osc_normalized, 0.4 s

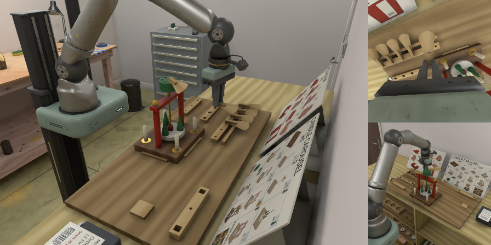R 603 87 1006, 0 2 -100, -26 -96 -2, 10. Base. Camera 903 -687 1381, -42 77 -48, 88 48 -1

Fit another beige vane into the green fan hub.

[-0.119, -0.145, 0.355, -0.002, 0.027, -0.440, 0.99, 0.000, 0.000, 0.000]
